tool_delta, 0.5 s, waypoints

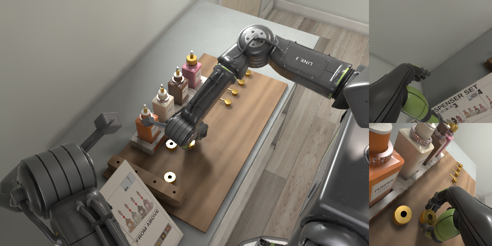R 7 883 629, 0 100 0, 34 0 94, 29, tips 16 26 124, 23 70 125, 6 71 125, -10 40 62, -21 40 56. L -216 510 243, 0 100 0, 86 0 -51, 96, tips 15 12 123, 21 -106 124, 4 -106 125, -13 -107 122, -28 -104 102. Base. Camera 920, -1 78 63, 100 1 0

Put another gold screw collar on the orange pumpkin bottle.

R500500431500500418484t501514497i499494499m500493498r500501496l500501497 L500501500t500500500 B500500500
